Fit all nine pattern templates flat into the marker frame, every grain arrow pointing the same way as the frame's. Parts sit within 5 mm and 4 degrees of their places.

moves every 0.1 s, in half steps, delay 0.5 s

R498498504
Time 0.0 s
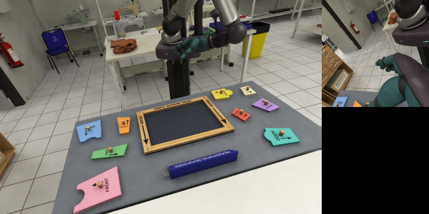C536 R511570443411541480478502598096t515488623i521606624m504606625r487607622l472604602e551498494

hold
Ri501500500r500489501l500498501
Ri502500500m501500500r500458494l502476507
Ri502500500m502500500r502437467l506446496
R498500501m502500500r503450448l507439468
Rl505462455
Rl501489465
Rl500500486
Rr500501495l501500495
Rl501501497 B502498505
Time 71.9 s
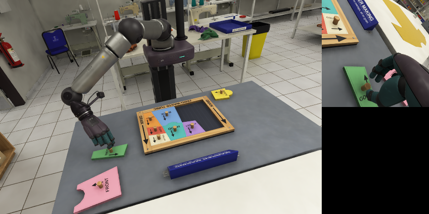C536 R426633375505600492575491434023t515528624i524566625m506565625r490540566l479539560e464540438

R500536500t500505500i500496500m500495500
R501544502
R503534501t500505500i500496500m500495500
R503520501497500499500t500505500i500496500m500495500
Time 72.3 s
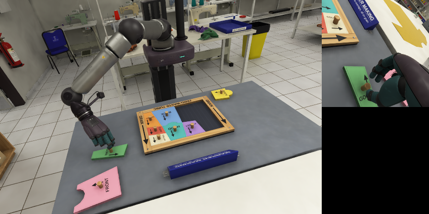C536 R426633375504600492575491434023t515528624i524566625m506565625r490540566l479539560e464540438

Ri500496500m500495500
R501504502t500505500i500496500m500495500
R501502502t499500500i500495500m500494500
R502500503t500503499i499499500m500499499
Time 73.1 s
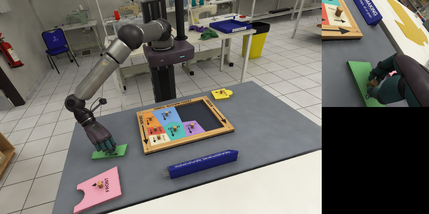C536 R426640375505599491575490434008t515535625i524559626m506556626r490540566l479539560e462545437

R501452502r500500497l501501497
R501460502
Rr500500497l500500498
Rl500500498
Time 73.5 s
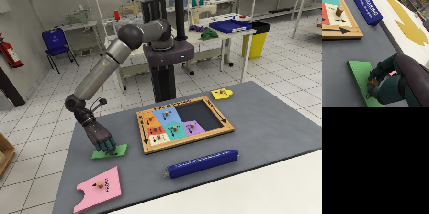C536 R426640375504599491575491434006t515537624i524559626m506556625r490540564l479539558e462544437

Rr500501497l500500498
hold
hold
Rr500501499l500501499
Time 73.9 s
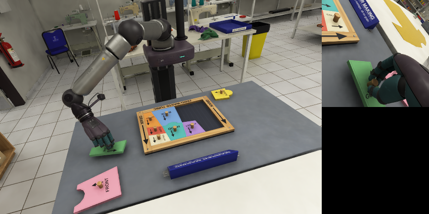C536 R426633375504599491575490434006t515536624i524559625m506556625r490540561l479540555e463541438

R502496503
hold
R504496502
hold
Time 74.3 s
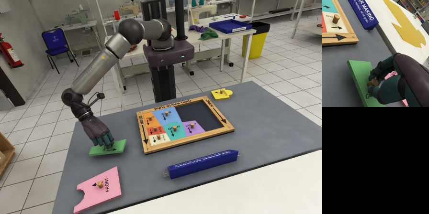C536 R426633375504599491575491434006t515536624i524559625m506556625r490541558l479540553e463540438

hold
hold
R511474510501506502500
R526454519501512502500
R561444538499528503500
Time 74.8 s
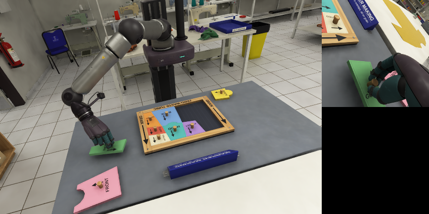C536 R426633375504599491575491434006t515536624i524559625m506556625r490542557l478541552e464540438

R593452556499540503500
R619468573499552503500e632382532
R630484583502558503500
R634496590502562503500
R634500590504562502500
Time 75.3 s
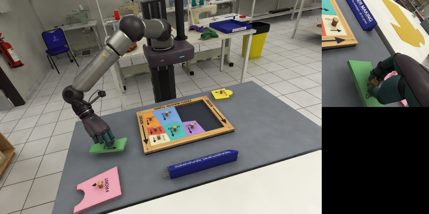C536 R429629377503600491572491431006t515536624i524559625m506556625r490542557l478541552e470532438

R634500590505562504500e629428574
R634500590505562504500e638446580
R631500589505562504500e647462588
R627500587504560502500e652478600
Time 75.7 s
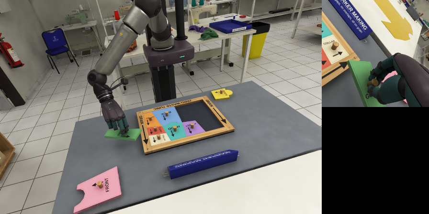C536 R449623388499599490547491412006t515536624i524559625m506556625r490542557l478541552e493512445

R625498583504560502500e649488615
R623498580502560503500e643498631
R623510580504558502500
R621526576503556501500
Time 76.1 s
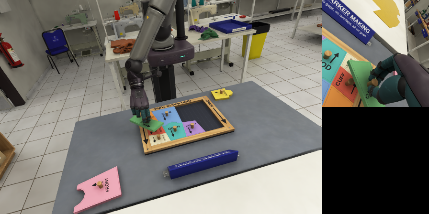C536 R473624403494600493511494401006t515536624i524559625m506556625r490542557l478541552e517501458

R597542560503544501500
R566552539500530500500
R530544519502516499500
R510526508
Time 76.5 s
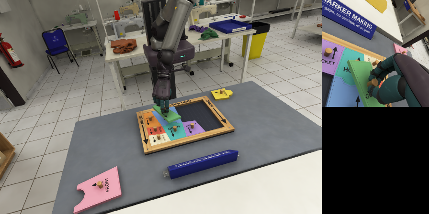C536 R495624417490599498474495404006t515536624i524559625m506556625r490542557l478541552e543500479

hold
R499500503500500500500
hold
hold
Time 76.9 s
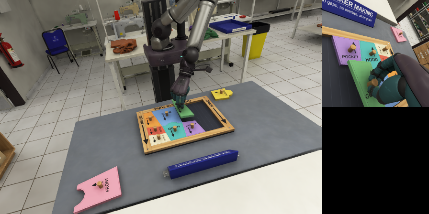C536 R511631427490599502451497413006t515536624i524559625m506556625r490542557l478541552e562513494

hold
R497500499
R497502499
R497508499
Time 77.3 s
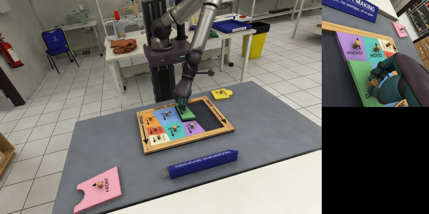C536 R512633428490599503449498414006t515536624i524559625m506556625r490542557l478541552e562514494

R497512499501498497500
R496516498
R495514496
R496510493500500500500
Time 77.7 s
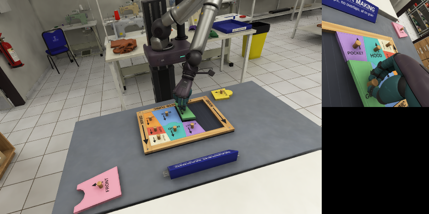C536 R512634427490599503449497414006t515536624i524559625m506556625r490542557l478541552e562514494

R495506491
R495504496495500499500
R493506500492500498500
R495508503489500497500
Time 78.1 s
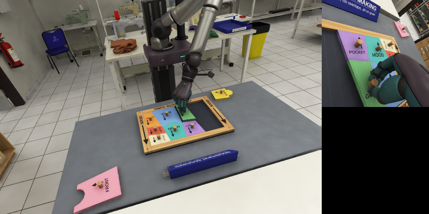C536 R511636427491600503450498413006t515536624i524559625m506556625r490542557l478541552e562515491

R494510501489500497500
R494508501
R495506499
hold
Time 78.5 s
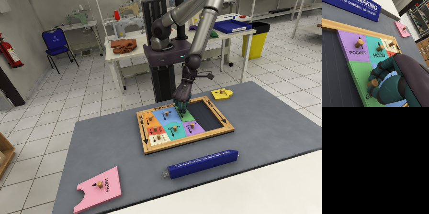C536 R511637426491600501450497413006t515536624i524558625m506555625r490542557l478541552e563517490

hold
Rt500508498m500498500r500501499
R497498499t500504499i500499500m500499500
Rt500499500i500501500m500501500r500499500
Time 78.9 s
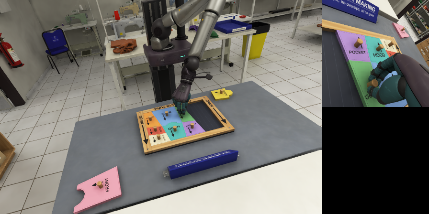C536 R510639426492600497450493414006t515535624i523558625m506555625r490542557l478541552e564520490

R497492499t500498500i500503500m500503500r500499501
R500472500t500496500i500505500m500505500
R510446505499494498500t500494499i500507500m500510500r500500502l500499502
R537432519497482490500t500494499i500504500l500499503
R567434534494466483500t500497500i500502501r500499506
R592454544492456472500l501498503
R605474553492450467500t500501500i500501500r500500503l501498503e443432511
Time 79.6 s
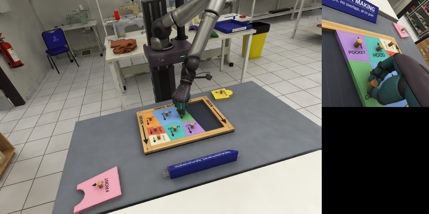C536 R510638426492600496450493414011t515532625i524560625m506557625r490541557l478541552e564519491

R612490561497448472500r500500502e463456513
R615496570499446479500r500500502l500500502e484474531
R616500579499446491500e499486552
R611500587499448498500r500500502e506492571
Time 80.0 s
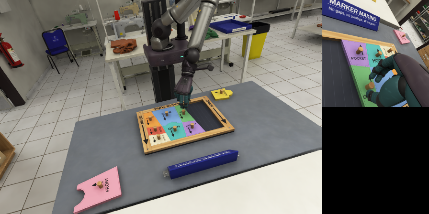C536 R518628429499600493461494408024t515527624i524565625m506566625r490541562l478540555e556504498

R608500593496450509500l500501501
R601500598492450521500
R594508602489450528500
R583518599486454527500
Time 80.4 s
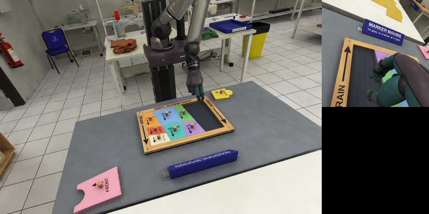C536 R539626439517598494491495401023t515528624i524566625m506566625r491540565l479538558e552498504

R561530578490464518500
R538536552495476510500
R517528525498488504500
R508516509
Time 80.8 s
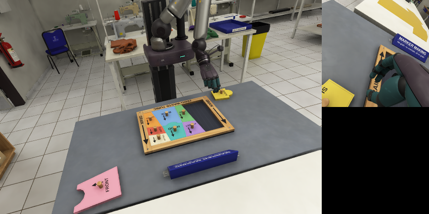C536 R558626455510599495522493403023t515528624i524566625m506566625r491540566l479539559e555499526

hold
R498500501
hold
hold
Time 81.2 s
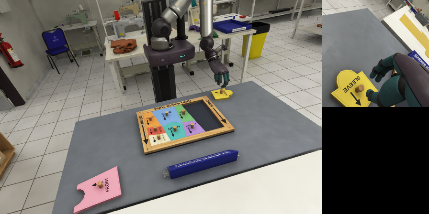C536 R569631468500600491542491410023t515528624i524566625m506566625r491540566l479539559e558507541

hold
R496500498
hold
R496500498
hold
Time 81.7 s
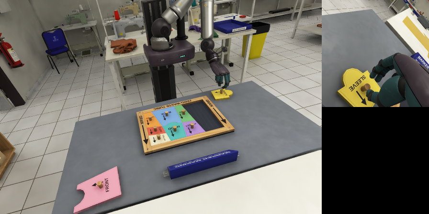C536 R569632469501600490543491410023t515528624i524566625m506566625r491540566l479539559e559508541

hold
R497520499
R496540500502498499500t500504500i500496500m500495500e531542493
R496546500e535548493
R498536501t500504500i500496500m500495500e526538496
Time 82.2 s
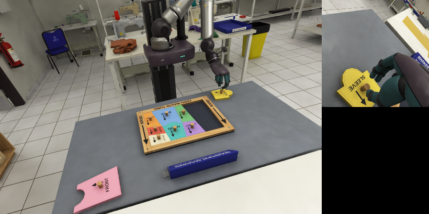C536 R569633468501600490543491410023t515528624i524566625m506566625r491540566l479539559e559508541

R500520500t500504500i500496500m500495500e515522498
R498512501i500496500m500495500e507514500
Rt500504500i500495500m500501500e504508500
R498504501t500504500i500495500
R497502499t500501500i500499500m500499500
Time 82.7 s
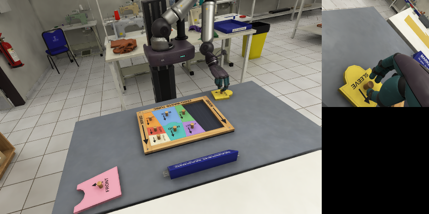C536 R569639468501600491544492411016t515531624i524562625m506561625r491540566l479539559e564515540

R497502499t501504499i499498499m500495499r500500498l500500499
Rt501506498m500494499r500500497l501500497
R498498501i499497499
R498490501r499500497l501501497
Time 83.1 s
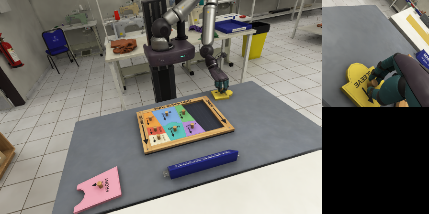C536 R569641468501600491544492411009t515534624i524558626m506559625r491540566l479539559e565516539

R498480501r499500497
R497464499r500500497l500501498
R497454499
R497462499r500501498
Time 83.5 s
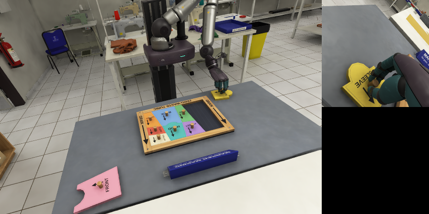C536 R569641468501600491544492411007t515535624i523558625m506557626r491540564l479539557e565517539

hold
Rt500507498i500496499m500496498l500501499
Rt500508498r500501498l500501498
hold
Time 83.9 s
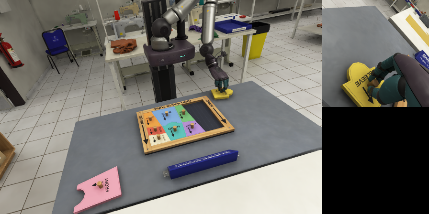C536 R569637468501600491544492411007t515535624i523558625m506557626r490540561l479540554e562511540

R497494499r500501498
R495476491500494500500l500500499
R489456481498484501500
R479446457497466499500
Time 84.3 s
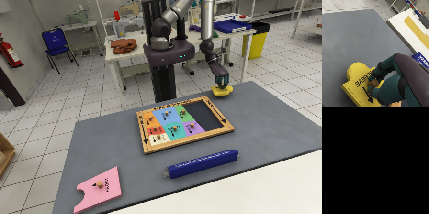C536 R569634468501600491544492411007t515535624i524557625m506557626r490541559l479541553e560509540

R467450438497450499500
R461468423496438498500
R457484418496432498500e482488331
R456494419496430498500e485512341
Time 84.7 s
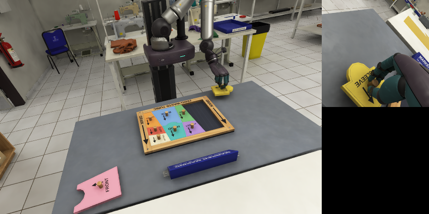C536 R569632468501600491546492412006t515536624i524557625m506557626r490542557l478541552e558505537

R456498419498430497500e484524351
R453500419498430497500e482534359
R453500419498430497500e481542371
R452500417500430496500e480550381
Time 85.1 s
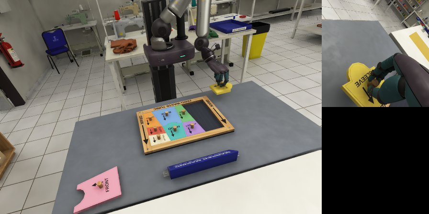C536 R563624457504599489570490429006t515536624i524557625m506557626r490542557l478541552e553497511

R453500419500430496500e479556389
R450500418500430496500e476560395
R452500417500430496500e473564402
R452500417500430496500e470568408
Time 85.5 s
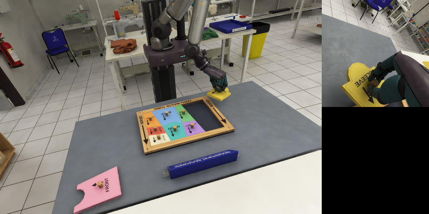C536 R556624442510599490593487465006t515536624i524557625m506557626r490542557l478541552e550502487

R455502418500430496500
R456516419500432496500
R458530423500436496500
R468546440500452496500
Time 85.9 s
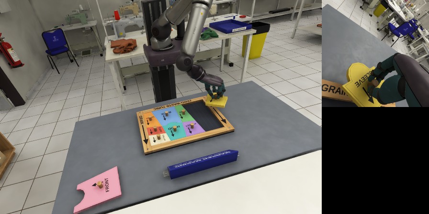C536 R549624427516599494599484507006t515536624i524557625m506557626r490542557l478541552e545512468

R479552461501468497500
R490538483499484498500
hold
hold
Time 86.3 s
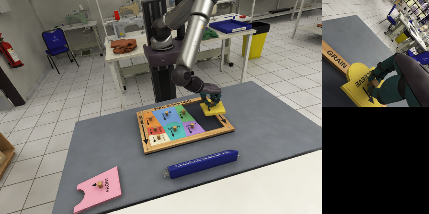C536 R541625413519598502587482547006t515536624i524557625m506557626r490542557l478541552e539525453

hold
R498504501500502500500
R498508501501504502500t501507497
R497514499
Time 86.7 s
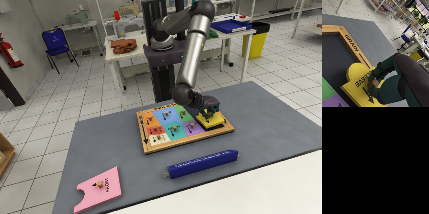C536 R537633406520598506576481562006t515536624i524557625m506557626r490542557l478541552e536535447

R497514499
R493512497
R491506494498500501500
R492504495499500505500
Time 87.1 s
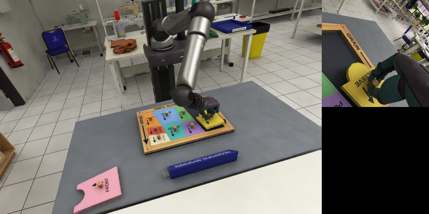C536 R537634406520598506576481562006t515536624i524557625m506557626r490542557l478541552e536535446

R498504497497500511500
R502508499495500515500
R502510499493500516500t501506499i498495498m500495498
R502508499496500512500
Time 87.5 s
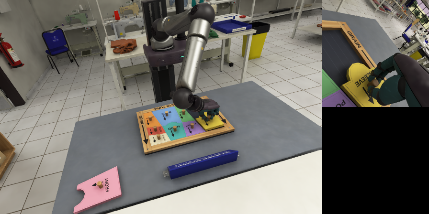C536 R537637405519598506577481561006t516536624i524557625m506557625r490542557l478541552e535537446

R499504498
hold
hold
R497500499
